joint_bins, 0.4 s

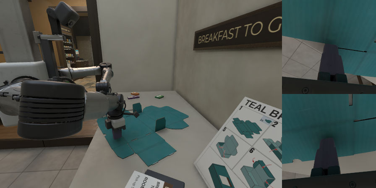R joints 109 60 -124 131 86 -71 56, 385 -273 31, 0 0 -100, 22 -98 0, 0. L joints 95 17 -104 123 87 -77 118, 354 3 33, 1 0 -100, 22 -98 0, 0. Torso joints 201. Base. Camera 322 -816 408, 31 90 -30, 94 -33 -2

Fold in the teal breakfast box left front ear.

122 128 125 130 120 132 132 0 121 132 121 145 113 130 144 0 128 128 128 128
